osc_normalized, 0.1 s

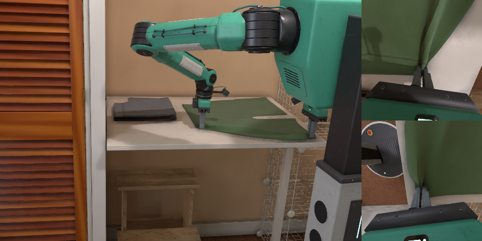R 381 -180 18, 0 0 -100, 100 4 0, 4. L 544 237 17, 1 0 -100, -97 24 -1, 6. Base. Camera -1063 803 620, 91 -27 -33, -26 -96 5

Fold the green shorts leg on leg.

[-0.012, 0.008, 0.025, -0.006, 0.009, 0.024, 0.98, -0.011, 0.005, 0.018, 0.000, 0.000, 0.000, 0.93, 0.000, 0.000, 0.000]
